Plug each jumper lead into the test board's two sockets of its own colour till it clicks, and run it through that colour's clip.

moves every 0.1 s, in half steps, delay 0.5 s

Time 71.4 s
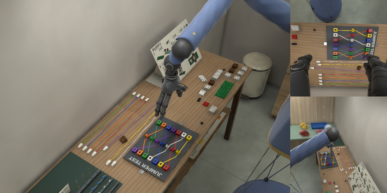C544 R529807549500600500440500420152t500408677i515590678m485590678e605679618

R502498498
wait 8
Rt500501500i500499500m500499500
R500494498t500509500i500491500m500491500
R500490498t500512500i500488500m500488500
R502492498t500511499i500489499m500489499
Rt500508499i500490499m500490499
Rt500507500i500489500m500489500
Rt500506500i500488500m500488500
Rt500506500i500488500m500488500
Rt500507500i500488500m500488500
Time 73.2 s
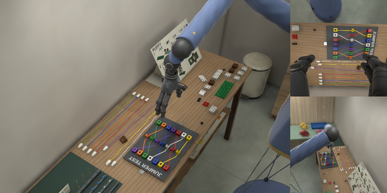C544 R529806549500600500440500420136t500420677i515578678m485578678e605679618

R501496496t500508500i500488500m500488500
Rt500508500i500488500m500488500
Rt500509500i500488499m500488499
R502498498t500509500i500488493m500488493
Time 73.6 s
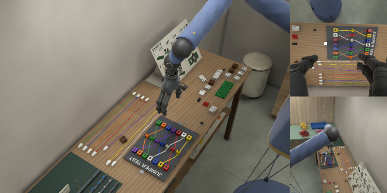C544 R529806549500600500440500420114t500428677i515565678m485565678e605679618

Rt500510500i500488488m500488488
Rt500510500i500487484m500487484
Rt500510499i500489488m500489488
Rt500512492i500489494m500489494
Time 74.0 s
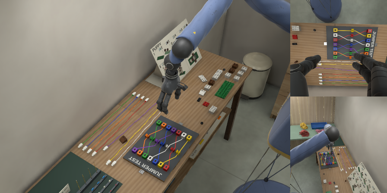C544 R529805548500600500440500420091t500437677i515551678m485551678e605679618

R502494498t500512486i500490498m500490498
R502484498t500512484i500489500m500489500e498488498
R502470498t500511489i500495500m500495500e498474498
R500460498t500508495i500495500m500495500e496466501
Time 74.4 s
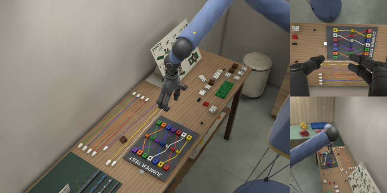C544 R530805548500600500440500420062t500449677i515534662m485534662e605679618

R502454498t500507499e498462500
R502444498t500505500e500456500
R502446498t500505500e500458500
R500456498e498462500
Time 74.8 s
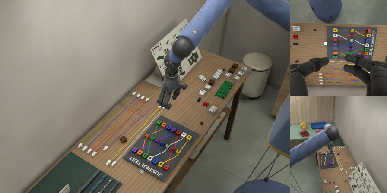C544 R530802548500600500440500420035t500465660i515522660m485522660e606675617

R502462498t500504499i500497499m500497499e496466499
R502458498t500507497i500495498m500495498e498464500
R502458498t500511495i500492496m500492496e498464500
R502458498t500500501i500502500m500502500e498464500
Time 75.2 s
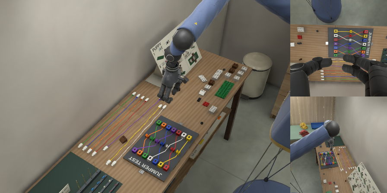C544 R530791548500600500440500420025t500473659i515520660m485520660e606665618

R502460498t500498503e496466501
R500458498t500496503e496464501
R500454498e498460498
R502456498i500501501m500501501e498462498
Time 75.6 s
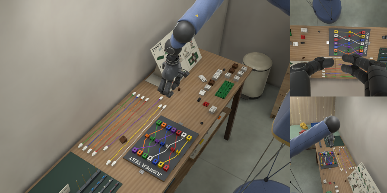C544 R530783548500600500440500420013t500480656i515516658m485516658e606657618

R501458496e498464500
R501460496e496466501
R502456498e496464501
R502456498e498462500
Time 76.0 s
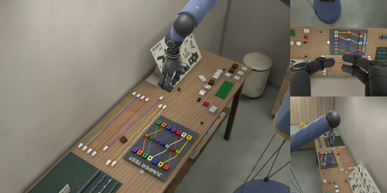C544 R529774549500600500440500420019t500478659i515519659m485519659e606648617

R502456498e498462500
R502464498e496466501
R502474498e494474501
R502486498
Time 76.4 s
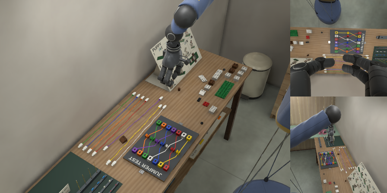C544 R530765548500600500440500420019t500478659i515520660m485520660e606639618

hold
hold
hold
hold
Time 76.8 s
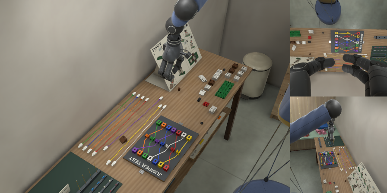C544 R530757548500600500440500420019t500478659i515520660m485520660e606631618

hold
B500502500
B500506499
R499498496 B500513499
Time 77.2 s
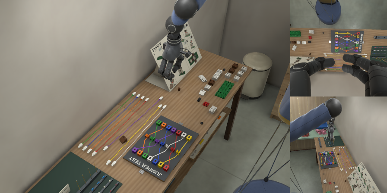C544 R530757548500600500440500420019t500478659i515520660m485520660e606630618

B500520498
B500526498
B500532497
B500538497
B500544496
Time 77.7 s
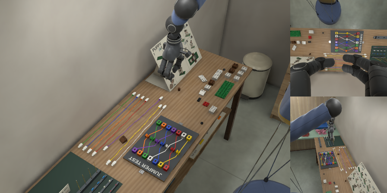C544 R529757548500600500440500420019t500478659i515520660m485520660e604630615

B499549495
B499553495
B500557495
B500561495
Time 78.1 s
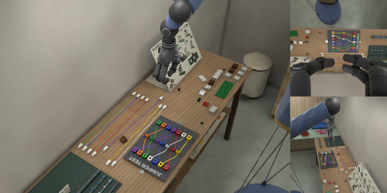C544 R521757539500600500439500421019t500478659i515520660m485520660e597630605

B500564495
B500566494
B500568494
B500570494
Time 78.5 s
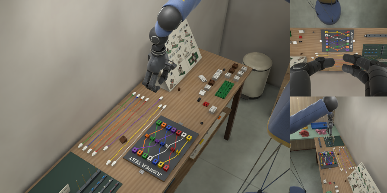C544 R509757524500600500438500422019t500478659i515520660m485520660e585630589

B500570494
B500570494
B500569494
B500567494
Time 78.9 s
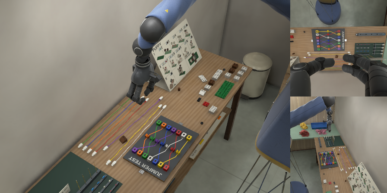C544 R492757505500600500437500423019t500478659i515520660m485520660e569630568

B499565494
B499563494
B500560494
B500556495
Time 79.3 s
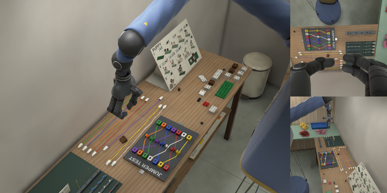C544 R474757485500600500435500424019t500478659i515520660m485520660e552630547

B500552496
B500547496
B500541496
B500536497
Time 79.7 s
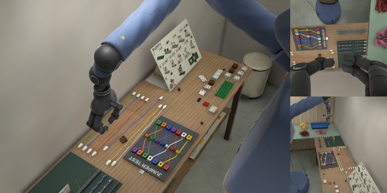C544 R457757466501600500434500425019t500478659i515520660m485520660e536630528

B500530497
B500524498
B500518499
B500511499
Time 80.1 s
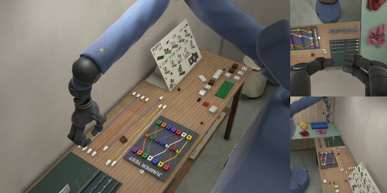C544 R443757452501600500433500426019t500478659i515520660m485520660e524630513

hold
hold
hold
hold
